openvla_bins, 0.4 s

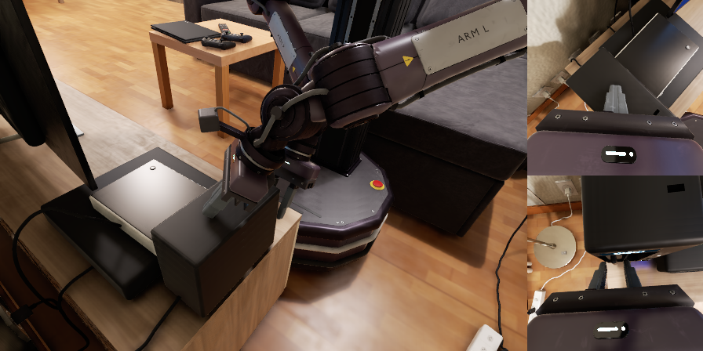R 19 70 618, -35 91 23, -80 -42 42, 30. L -85 54 474, -59 64 49, -6 -64 77, 0. Camera 531, 6 -77 -64

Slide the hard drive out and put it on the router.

128 127 128 128 128 128 1 128 128 128 128 128 128 1
